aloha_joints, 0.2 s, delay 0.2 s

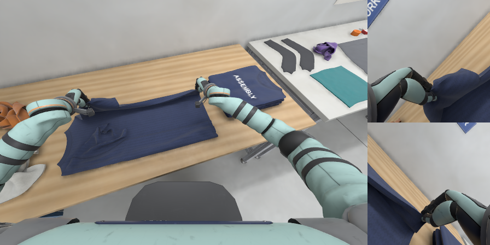R joints 47 31 -48 86 14 -47 66, 628 -70 874, 46 15 -88, 83 28 48, 0, tips 12 34 104, 19 42 106, 2 39 106. L joints 6 61 -5 124 39 -79 79, 476 400 940, 32 11 -94, -89 -29 -34, 0, tips 12 -30 105, 18 -41 105, 4 -40 106. Torso joints 263. Base. Head 0 53. Camera 119 1 1375, 52 0 -85, 0 -100 0
[0.098, 1.057, -0.085, 2.165, 0.675, -1.379, 1.386, 0.00, 0.012, -0.030, 0.105, 0.018, -0.041, 0.105, 0.004, -0.040, 0.106, 0.816, 0.533, -0.836, 1.495, 0.251, -0.820, 1.158, 0.00, 0.012, 0.034, 0.104, 0.019, 0.042, 0.106, 0.002, 0.039, 0.106, 0.263, 0.000, 0.000, 0.000, 0.000, 0.920]

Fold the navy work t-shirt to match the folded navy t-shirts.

[-0.064, 0.996, -0.072, 2.268, 0.466, -1.313, 1.422, 0.00, 0.017, -0.065, 0.087, 0.015, -0.023, 0.095, 0.004, -0.028, 0.099, 0.731, 0.527, -0.799, 1.545, 0.100, -0.770, 1.193, 0.00, 0.017, 0.063, 0.088, 0.015, 0.020, 0.093, 0.004, 0.028, 0.099, 0.263, 0.000, 0.000, 0.000, 0.000, 0.920]
